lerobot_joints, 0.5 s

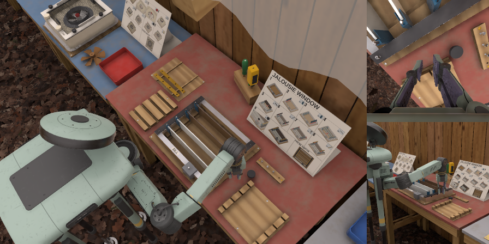R joints 100 106 -75 103 -70 101 -53, 553 -331 95, 0 0 -100, 87 -49 0, 23. Torso joints 585. Base. Camera 140 -767 1520, 25 47 -85, 77 -63 -12
{"j1.pos": 99.8, "j2.pos": 106.2, "j3.pos": -74.6, "j4.pos": 103.2, "j5.pos": -70.3, "j6.pos": 100.7, "j7.pos": -53.1, "grip.pos": 19, "t1.pos": 584.8, "forward.pos": 0.0, "left.pos": 0.0, "turn_left.pos": 0.0}

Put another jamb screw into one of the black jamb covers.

{"j1.pos": 81.2, "j2.pos": 104.8, "j3.pos": -83.1, "j4.pos": 75.3, "j5.pos": -77.4, "j6.pos": 100.0, "j7.pos": -64.4, "grip.pos": 19, "t1.pos": 584.8, "forward.pos": 0.0, "left.pos": 0.0, "turn_left.pos": 0.0}
